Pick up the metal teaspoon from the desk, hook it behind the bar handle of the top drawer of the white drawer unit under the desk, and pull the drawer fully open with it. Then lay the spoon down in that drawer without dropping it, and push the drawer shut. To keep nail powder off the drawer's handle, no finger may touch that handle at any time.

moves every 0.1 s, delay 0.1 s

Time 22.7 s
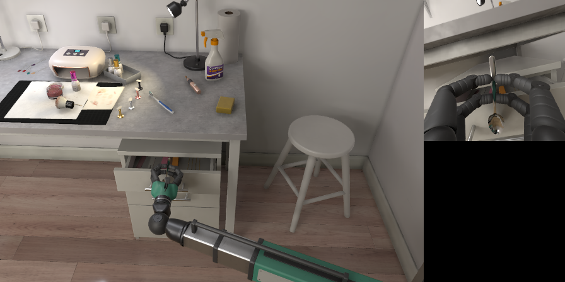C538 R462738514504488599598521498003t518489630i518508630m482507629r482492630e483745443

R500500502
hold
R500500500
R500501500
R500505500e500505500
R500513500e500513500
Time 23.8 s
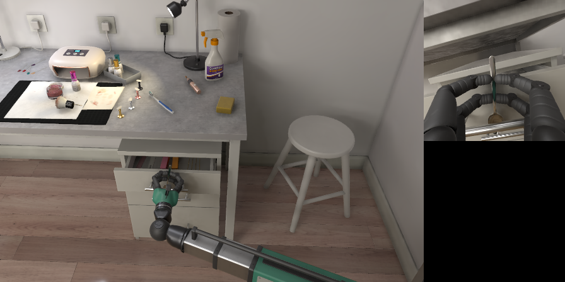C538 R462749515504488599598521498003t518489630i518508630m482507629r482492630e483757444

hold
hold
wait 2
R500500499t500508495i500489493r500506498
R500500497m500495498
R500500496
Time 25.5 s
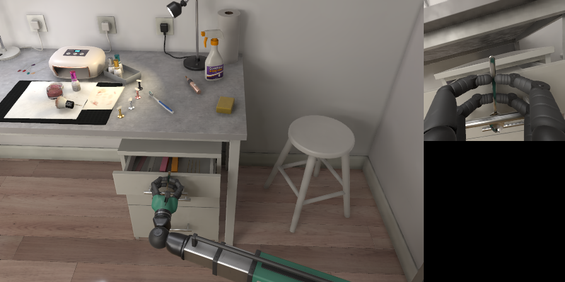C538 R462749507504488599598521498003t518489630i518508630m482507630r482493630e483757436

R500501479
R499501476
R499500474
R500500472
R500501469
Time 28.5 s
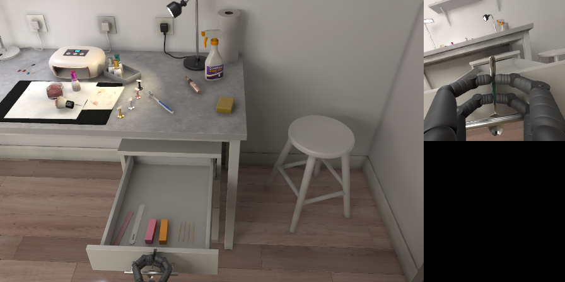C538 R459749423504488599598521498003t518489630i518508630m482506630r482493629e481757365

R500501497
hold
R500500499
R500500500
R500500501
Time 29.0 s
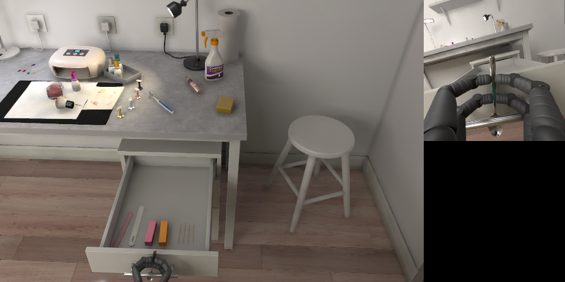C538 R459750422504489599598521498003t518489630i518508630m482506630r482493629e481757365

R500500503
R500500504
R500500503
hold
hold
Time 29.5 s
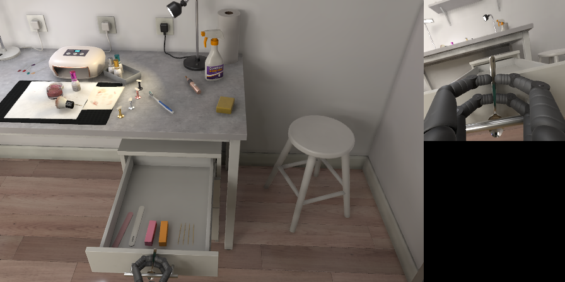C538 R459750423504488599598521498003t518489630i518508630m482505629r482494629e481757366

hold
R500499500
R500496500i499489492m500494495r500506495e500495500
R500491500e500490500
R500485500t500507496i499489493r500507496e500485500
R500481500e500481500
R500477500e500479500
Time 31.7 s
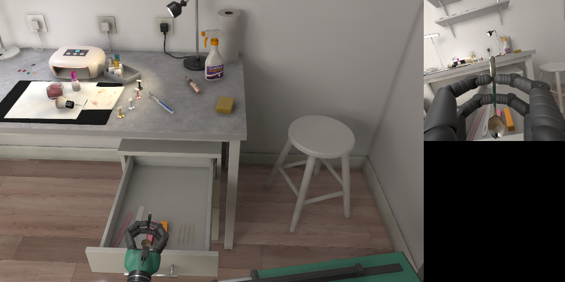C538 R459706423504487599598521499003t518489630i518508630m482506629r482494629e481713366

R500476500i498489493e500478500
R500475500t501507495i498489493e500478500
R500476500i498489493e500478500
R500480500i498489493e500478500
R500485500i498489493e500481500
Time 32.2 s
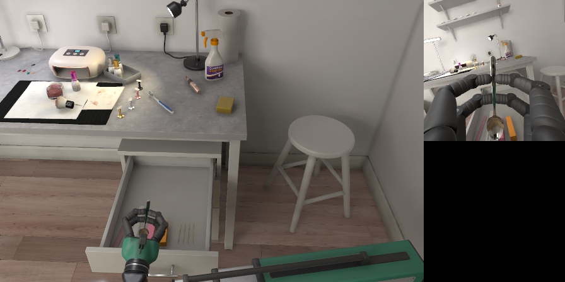C538 R459694423504487599598521499003t519489630i518509630m482506629r482494629e481701366

R500490500t499507496i499488493e500488500
Ri499488492e500495500
R500499500i499488492
Ri499489493
Ri499489493
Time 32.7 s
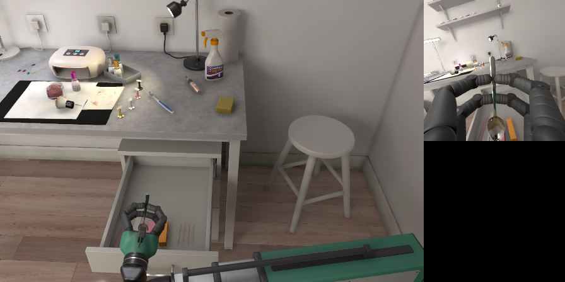C538 R459691423504488599598521498003t518489630i518508630m482506629r482494629e481698366

Ri499489493
R500500501i499489493r500506496
R501504509498502500500i498490494m500494497
R502510521495504499500t500506496i498490494m500495497r500505497
R502517534491506499500i498491494
R503523543488508499500i498491494
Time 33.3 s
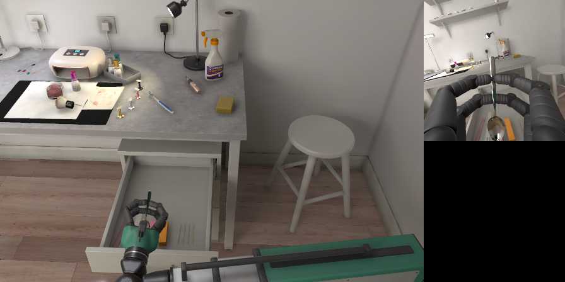C538 R460695432510495599598520492003t518489630i518508630m482506629r482494629e479698373

R504526546486509499500i498491494
R504528545486509499500i498491495m500496497r500504497
R503530544485509500500i498491495
R503533545484509501500i498491495
R504533544482510502500i498492495
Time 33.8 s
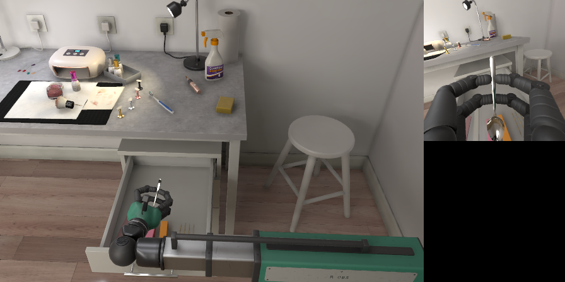C538 R463711457527522594594514470003t518489630i518508630m482506628r482494628e471698397

R503535542481510502500i498492495r500504498
R503537541480509503500i498492495m500496498
R503539541479509504500i498492495
R503540539479509506500i498492495
R503539536478510508500i498492495
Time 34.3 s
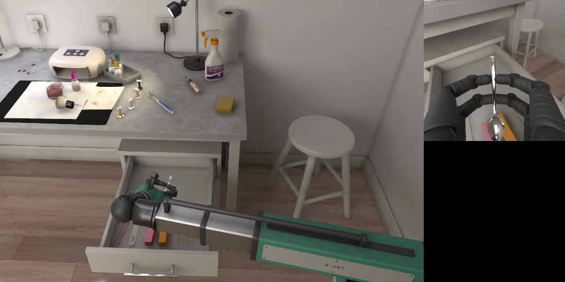C538 R465732479539557573586506449003t518489630i518508630m482506628r482494628e465698428

R503536532478510510500i498492495
R502533528480509511500i498492495
R502531524480509513500i498492495
R502528522480509514500i498492495
R502523520481509515500i498492495
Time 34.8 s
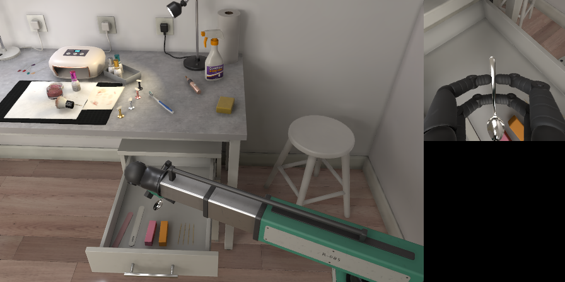C538 R467751493533587538575501433003t518489630i518508630m482506628r482494628e469697459

R501520517482509516500i498492495
R501514512485508514500i498492495
R501508507489505511500i498492495
R500504503494503506500i498492495
R500501501498501502500i498492495
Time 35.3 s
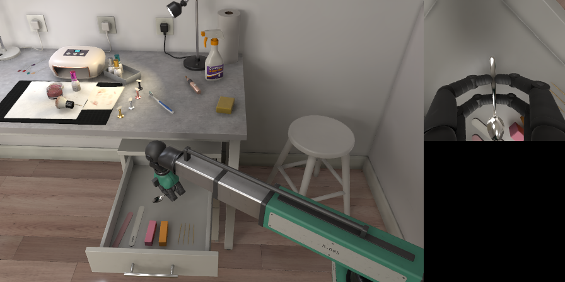C538 R467758498515598512566500425003t518489630i518508630m482506628r482494628e478697477

Ri498492495
Ri498492495
Ri498492495
R500504500i498492495e500504499
R500512500i498492495e500512499
R500519500i498492495e500519500
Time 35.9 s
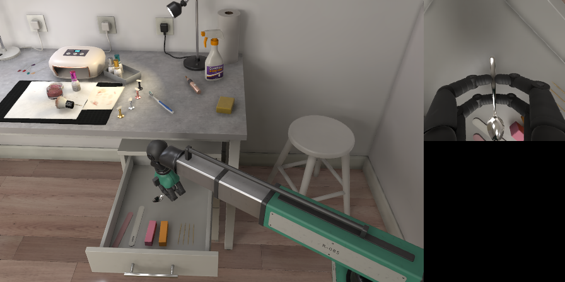C538 R467759498514598512566500425003t518489630i518508630m482506628r482494628e479700477

R500521500i498492495e500521500
R500518500i498492495e500518500
R500511500i498492495e500511500
Ri498492495
Ri498492495
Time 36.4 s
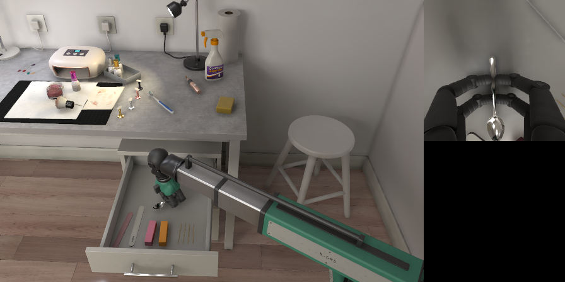C538 R467768498515598512566500425003t518489630i518508630m482506628r482494628e479707477

Ri498492495
Ri498492495
Ri498492496
Rt500503498i499496498m500498499r500502499
Rt500499500i500501500m500501500r500499500
Rt500498500i500502500m500502500r500498500
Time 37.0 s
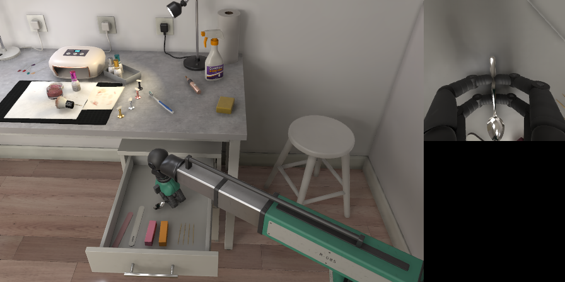C538 R467767498515598512566500425003t518489630i518508630m482506629r482493629e479707477

Rt500497500i500503500m500503500r500497500
Rt500496500i500504500m500504500r500496500
Rt500492500i500509500m500510500r500491500
Rt500494500m500510501r500491501
Ri500506500
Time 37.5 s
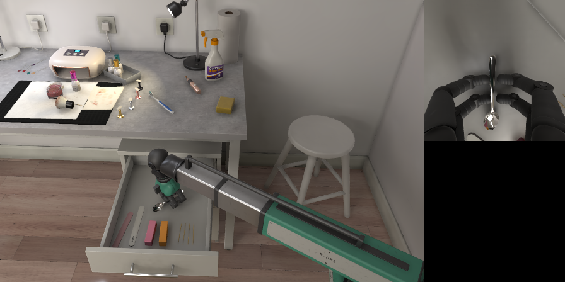C538 R467767498514598512566500425017t518482630i518515630m482514629r482486629e479707477

Rm500504501r500496501
Rm500502501r500498501
Ri500501501
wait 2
R500499500
R500495500e500495500
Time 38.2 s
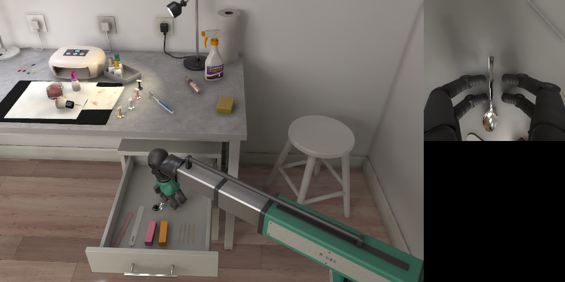C538 R467767498514598512566500425024t518480630i518520631m482519630r482481630e479707477

R500489500e500489500
R500486500e500486500
R500489500e500489500
hold
hold
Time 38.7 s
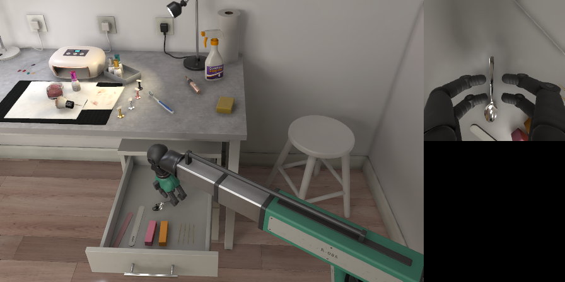C538 R467762498514598512566500425024t518480630i518520631m482519630r482481630e479702477

hold
hold
R500497499505500495500
R499492497510500489500
R495486492515499484500
R492478487518497480500
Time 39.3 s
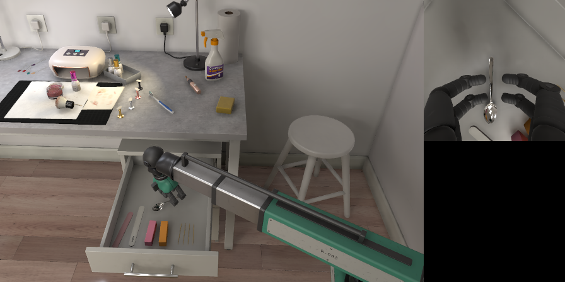C538 R467760498525594522566500425024t518480630i518520631m482519630r482481630e470702469

R486471476520495479500
R480467466520494480500
R476468458517492484500
R474473454514491487500
R473478452511491491500
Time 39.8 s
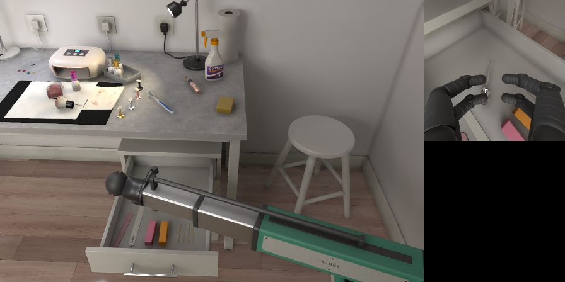C538 R457744482549568555574500433024t518480630i518520631m482519630r482481630e449702437

R472482451509491493500
R472486450507491495500
R472490450505491496500
R471493451503491498500
R471496450502490499500
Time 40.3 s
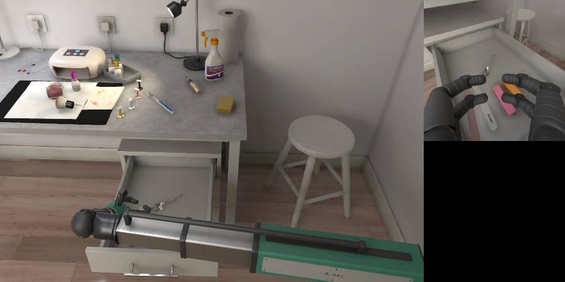C538 R441735455545554572585500447024t518480630i518520631m482519630r482481630e437702405

R471498449501490499500
R470500448500490500500
R470502449499490500500
R473503452498491501500
R478503460498493501500
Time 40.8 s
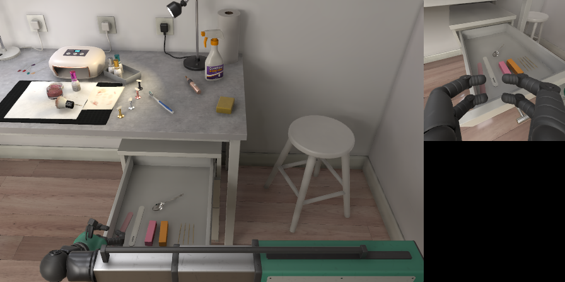C538 R424735428531553579593500464024t518480630i518520631m482519630r482481630e429702378

R484503471498495500500
R491502485499497500500
hold
hold
hold
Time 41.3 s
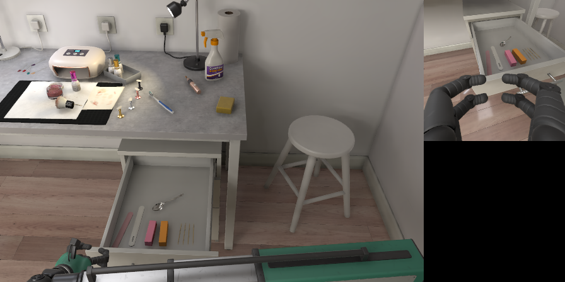C538 R418736417525554580596500470024t518480630i518520631m482519630r482481630e427702370

hold
hold
hold
R500500501
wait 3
R500502500
R500508500e500507500
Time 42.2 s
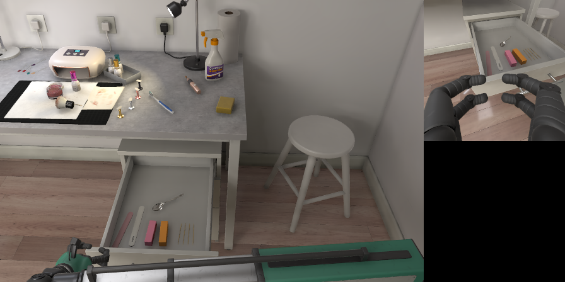C538 R418736418525554580595500470024t518480630i518520631m482519630r482481630e427702371

R500515500e500515500
R500522500e500520501
R500527500e501522502
R500528500e501522502
R500527500e500522501
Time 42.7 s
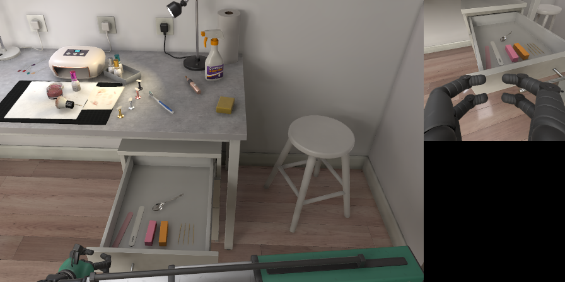C538 R418746418525555579595500470024t518480630i518520631m482519630r482481630e427713371

R500525500e500522501
R500525500e500522500
R500524500e500522500
R500520500e499522498
R500512500e499515498
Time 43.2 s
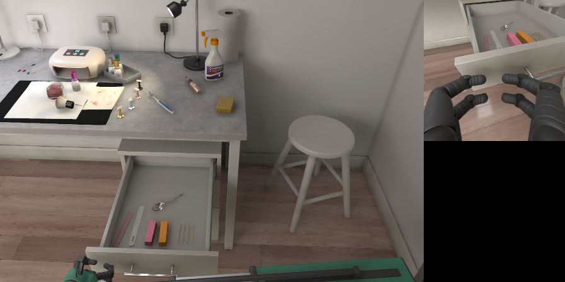C538 R418758418525555579595500470024t518480630i518520631m482519630r482481630e427725371

hold
R500499500
hold
hold
R500500505
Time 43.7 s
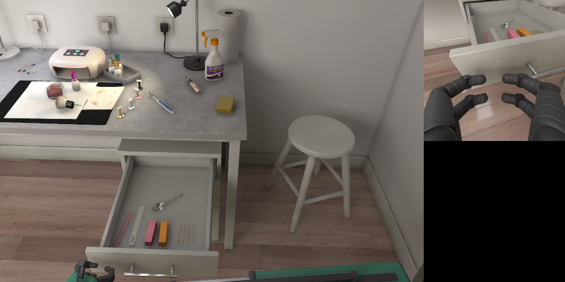C538 R418760418525554580595500470024t518480630i518520631m482519630r482481630e427727371

R500500511
R500500514
R500500515
R500500519
R501500524t500500501
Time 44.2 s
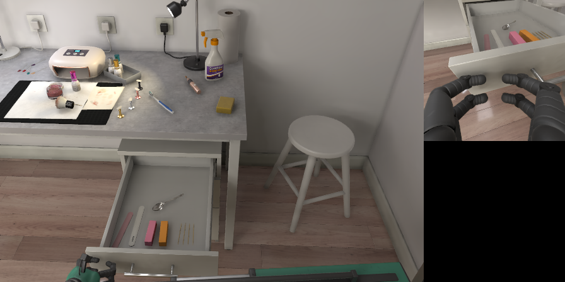C538 R418760424525554580596500470023t518481630i518520631m482519630r482481630e427727377

R501500530500501501500
R501501535500502502500
R501500543501503503500
R501500549501504503500t501500500
R502500552501504503500
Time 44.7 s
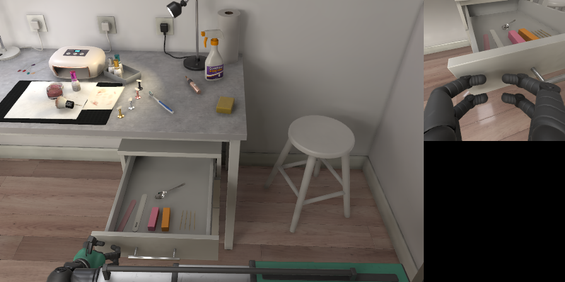C538 R419760443526554580595503467024t518480631i518520631m482519630r482481630e427727396

R501500551501503503500
R501500550501503503500
R501500550501503502500
R501500551501503502500
R501500551501503503500
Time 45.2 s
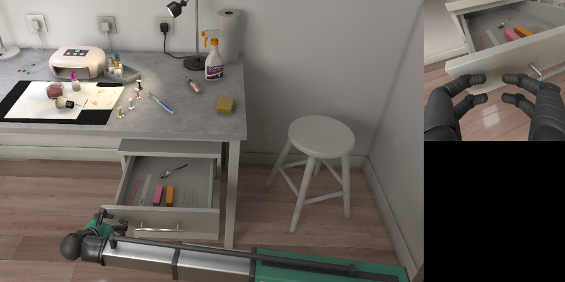C538 R420760471528554579592508462023t519480630i518520631m482519630r482481630e427727421

R501500550501503503500
R501500550501503502500t499499500
R501500550501503502500
R501500550501503502500
R501500550501503502500
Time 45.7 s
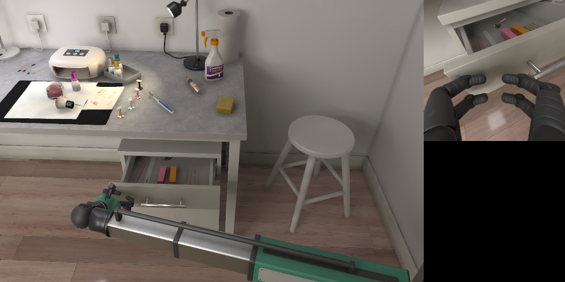C538 R421760499530554578589513457024t518480630i518520631m482519630r482481630e426727446

R501500549501503502500
R501500545501502502500t500500501
R501500539501502502500
R501500532
R501500527501501501500
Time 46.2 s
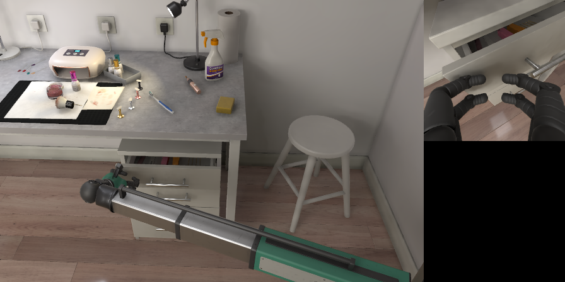C538 R422760523532554578587517453024t518480631i518520631m482519630r482481630e425727467

R500500520t500500499
R500500516500501501500
R500500511
R500500508500500501500
R500500504
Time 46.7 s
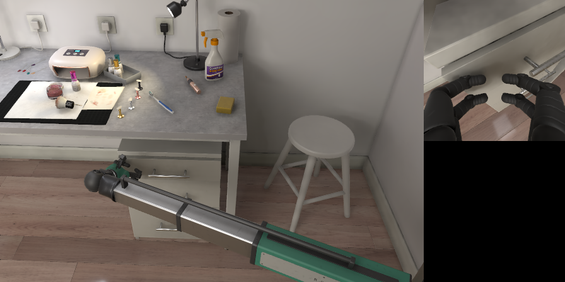C538 R422760532532555577586518452024t518480630i518520631m482519630r482481630e425727475

hold
hold
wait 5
R500499502
R500499504
R500500505500500500500
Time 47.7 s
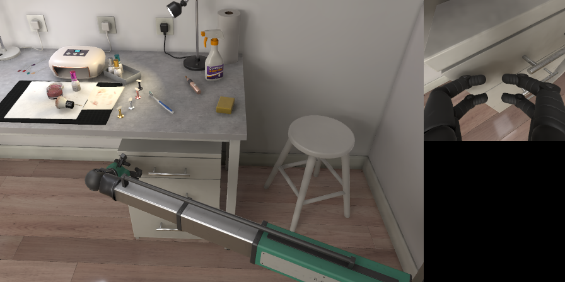C538 R422760534532555578586518452024t518480630i518520631m482519630r482481630e425727476

R501500505
R501500504
R501500505
R501500507500501501500t500500501
R500500500500500500500
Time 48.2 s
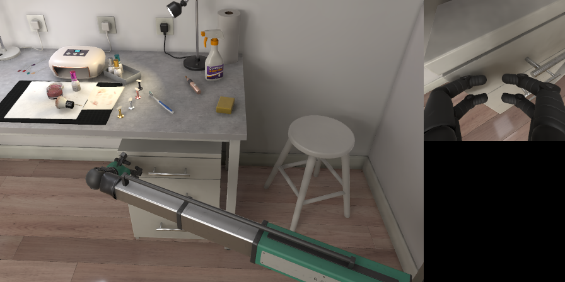C538 R422760535531554578586519452022t518482629i518520631m482519630r482481630e425727477

R501500499500501500500
Rt501498501
hold
hold
hold
R499500491t500493501i500506500m500506500r500494500
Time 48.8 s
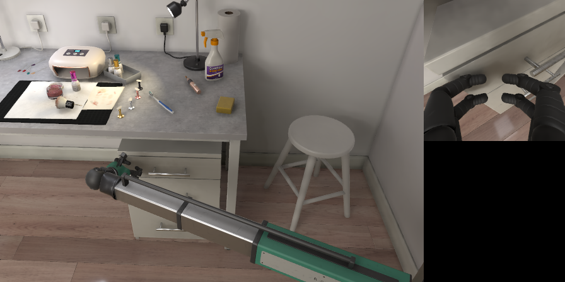C538 R422760535532554578586519452023t519480630i518520631m482519630r482481630e425727476

R497500480499500499500t500485501i500511499m500512500r500488500
R495501467499499498500t500489501i500510500
R493500459499498498500t500495500
R492500455499498498500t500500499
R492500456499498498500t500501499i500501500
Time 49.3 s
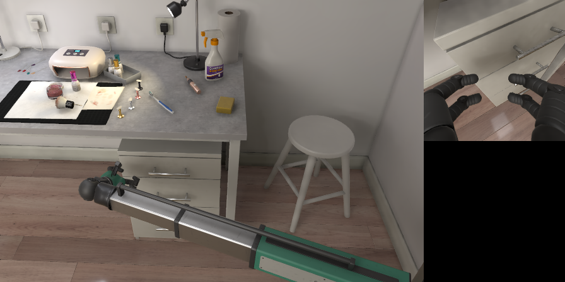C538 R419760517532554578587516454047t519468631i518531631m482531630r482469630e423727460

R494500465499498499500
R496500476
R498500487
hold
R500500500
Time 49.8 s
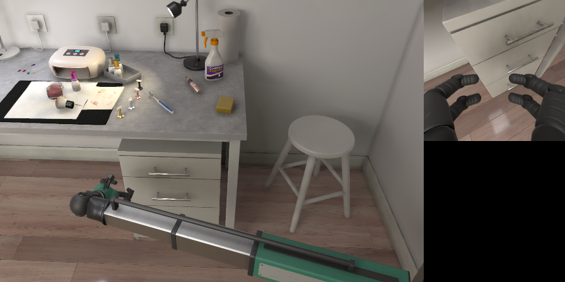C538 R417760505531554578588515455047t519468631i518531631m482531630r482469630e422727449

hold
R500500500500499500500
hold
hold
hold
hold
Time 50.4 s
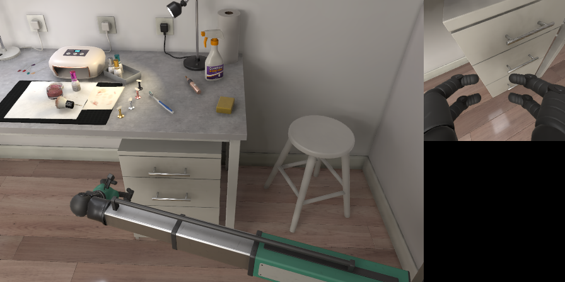C538 R417760505530554578589514456047t519468631i518531631m482531630r482469630e422727449

hold
hold
hold
hold
hold
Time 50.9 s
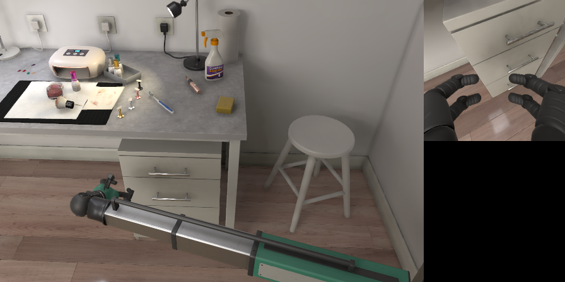C538 R417760505530554578589515456047t519468631i518531631m482531630r482469630e422727449

done
